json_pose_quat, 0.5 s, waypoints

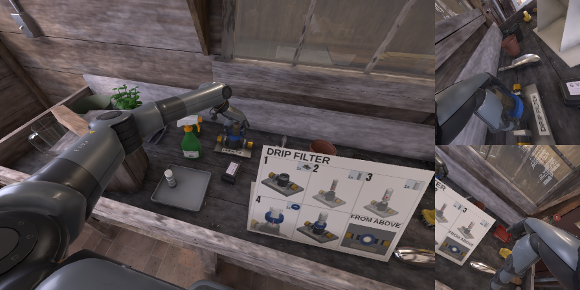R 361 -487 362, 0 0 -100, 100 0 0, 96, tips 17 -13 122, 29 106 123, 6 107 125, -18 107 121. L 700 104 95, 0 -1 -100, -38 93 -1, 51, tips 17 -14 124, 27 -82 125, 6 -81 125, -15 -76 121. Base. Head 16 47. Camera 127 21 629, 66 19 -73, 28 -96 0
{"right": {"position": [0.361, -0.487, 0.362], "rotation": [0.000, -0.707, -0.707, 0.000], "gripper": 0.096, "thumb": [0.017, -0.013, 0.122], "index": [0.029, 0.106, 0.123], "middle": [0.006, 0.107, 0.125], "ring": [-0.018, 0.107, 0.121]}, "left": {"position": [0.700, 0.104, 0.095], "rotation": [0.001, -0.192, 0.981, -0.003], "gripper": 0.051, "thumb": [0.017, -0.014, 0.124], "index": [0.027, -0.082, 0.125], "middle": [0.006, -0.081, 0.125], "ring": [-0.015, -0.076, 0.121]}, "base": [0.000, 0.000, 0.000], "head": [0.279, 0.820]}

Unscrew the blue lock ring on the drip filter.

{"right": {"position": [0.390, -0.469, 0.362], "rotation": [0.001, -0.684, -0.729, 0.000]}, "left": {"position": [0.699, 0.105, 0.094], "rotation": [0.001, -0.383, 0.924, -0.002], "gripper": 0.033, "thumb": [0.018, -0.029, 0.121], "index": [0.026, -0.071, 0.124], "middle": [0.006, -0.072, 0.124], "ring": [-0.015, -0.072, 0.121]}}
